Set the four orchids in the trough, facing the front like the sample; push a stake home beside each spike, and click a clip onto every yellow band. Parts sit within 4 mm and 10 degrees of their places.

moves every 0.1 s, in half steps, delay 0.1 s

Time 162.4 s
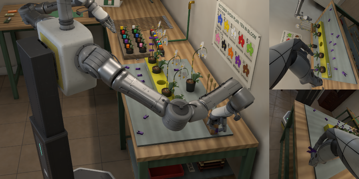C533 R589765574512599503409510541000t518542622i519566623m507549568r489547560e533702524 L452705752539586531438500578055t511498634i516400635m507453580r489456571e334678748

R365504490493438507500t503526486e474472450
R364508494493436507500t503526486e482466460
R366508498493438507500t503526486
R369508505492438504500t503526486
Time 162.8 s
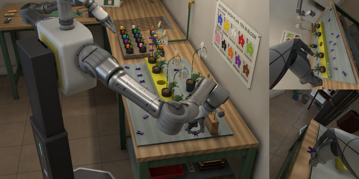C533 R562766572509600502400509496000t518542622i519566623m507549568r489547560e528695512 L452706752539586531438500578055t511498634i516400635m507453580r489456571e335678748

R374508511493438503500t503526486e502496501
R381510518493438503500t503526486e517488514
R391510525493438503500t503526486e527498534
R400510534493436503500t503526486e536510550
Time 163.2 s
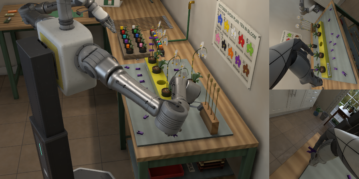C533 R536768574507600500412506453000t518542622i519566623m507549568r489547560e527693511 L452706752539586531438500578055t511498634i516400635m507453580r489456571e335678748

R413510543496436502500t503526486e545516571
R428508552496438502500t503526486e554514590
R446510565498440503500t503526486e557512612
R465510576498438503500t503526486e558506632
